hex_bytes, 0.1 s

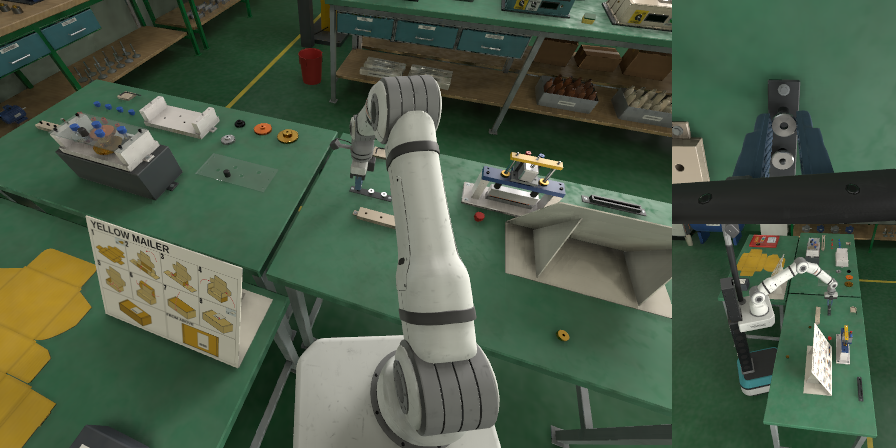R 79 727 711, 0 100 1, 23 -1 97, 19. Base. Head -2 53. Camera 764, 0 80 60, 100 0 0

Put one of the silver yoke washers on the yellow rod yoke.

79480E7638017FF7F0FFF800800800800800
